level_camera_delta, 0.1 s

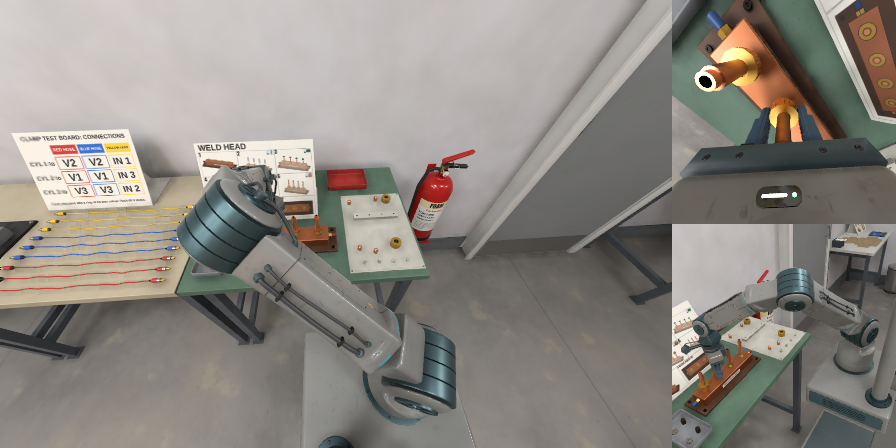R -213 607 485, 1 100 0, 47 0 88, 36. Base. Head -2 50. Camera 678, 0 76 65, 100 0 0

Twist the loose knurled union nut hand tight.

R500500501502513500464 E501500
